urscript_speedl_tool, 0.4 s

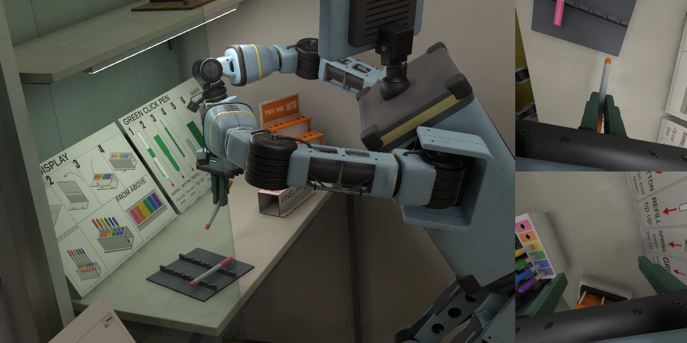R -146 680 1938, 20 97 -13, -81 24 53, 110. L -163 714 1619, -11 99 -4, -80 -6 60, 10. Base. Camera 824, -4 37 93, 99 10 0

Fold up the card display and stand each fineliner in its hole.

speedl(in_tool([0.000, 0.000, 0.000, 0.00, 0.00, 0.00]), a=5) # right
rq_move(0) # right
speedl(in_tool([-0.357, -0.028, -0.106, 0.08, -1.52, -0.16]), a=5) # left
rq_move(239) # left
set_base([0.000, 0.000, 0.000])
